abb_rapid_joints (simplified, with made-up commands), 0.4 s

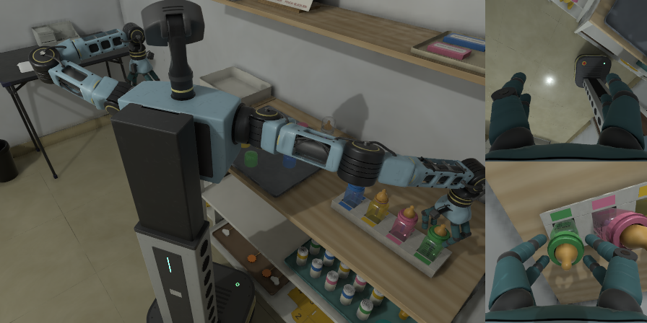R joints 78 114 -97 54 105 -79 -106, 106 -773 129, 0 0 -100, 71 70 0, 54, tips 19 -35 131, 19 35 131, -19 35 131, -19 -35 131. L joints 21 106 -2 128 -66 96 -54, 329 341 290, 0 0 -100, 0 -100 0, 112, tips 19 66 131, 19 -66 131, -19 -66 131, -19 66 131. Torso joints 721. Base. Camera -681 -446 893, 73 27 -62, 34 -94 0
T_ROB_R: MoveAbsJ [78.2,114.1,-96.9,54.5,104.7,-78.5,-106.2], v10, fine, tool0;
T_ROB_R: g_MoveTo 54.4;
T_ROB_R: Set_thumb [19.0,-35.5,131.3];
T_ROB_R: Set_index [18.6,35.2,130.9];
T_ROB_R: Set_middle [-18.6,35.3,130.8];
T_ROB_R: Set_ring [-18.6,-35.1,130.8];
T_ROB_L: MoveAbsJ [20.8,105.9,-1.8,128.4,-66.0,95.6,-53.6], v10, fine, tool0;
T_ROB_L: g_MoveTo 111.7;
T_ROB_L: Set_thumb [18.6,66.1,131.1];
T_ROB_L: Set_index [18.6,-66.1,131.0];
T_ROB_L: Set_middle [-18.6,-66.1,131.0];
T_ROB_L: Set_ring [-18.6,66.1,131.0];
Set_torso [721.1];
Set_base [0.0,0.0,0.0];

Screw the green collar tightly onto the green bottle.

T_ROB_R: MoveAbsJ [78.7,114.1,-97.1,54.4,104.4,-78.7,-115.5], v10, fine, tool0;
T_ROB_R: g_MoveTo 52.6;
T_ROB_R: Set_thumb [19.0,-32.9,131.3];
T_ROB_R: Set_index [18.6,32.8,130.9];
T_ROB_R: Set_middle [-18.6,33.0,130.8];
T_ROB_R: Set_ring [-18.6,-32.7,130.8];
